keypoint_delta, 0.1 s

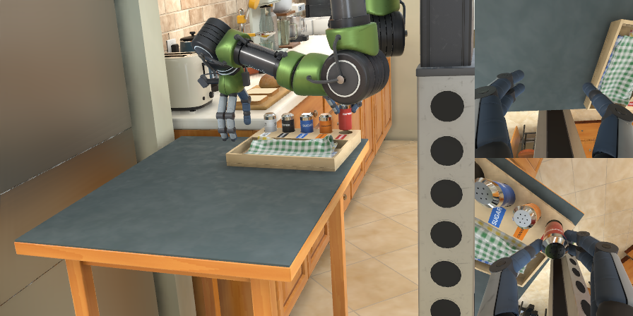R 274 415 1767, 0 100 0, 96 0 28, 30, tips 0 -24 145, 12 24 147, -12 23 146. L -30 363 1451, 3 100 8, 41 -8 91, 92, tips 0 55 146, 12 -53 147, -12 -54 147. Base. Camera 525, -3 29 96, 100 9 0

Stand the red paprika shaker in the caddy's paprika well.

R500509500515501504486501496t500511497i500490497m500491498 L500500500502500504498500495t500500500i500500500m500500500
